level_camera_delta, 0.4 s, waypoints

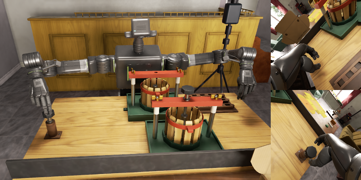R -401 518 815, 0 100 0, 45 0 -90, 65, tips 15 7 124, 24 87 125, 6 87 125, -9 40 65, -21 39 60. L 547 535 963, 0 100 0, 19 0 98, 19, tips 15 -29 125, 24 -64 126, 7 -64 126, -10 -40 66, -21 -39 60. Base. Camera 674, 0 46 89, 100 0 0

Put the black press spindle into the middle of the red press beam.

R501526499500500500501t500500500i501500500m500500500r500500500l500501500 L500500500t500500500i500500500m500500500r500500500l500500500 B500500500
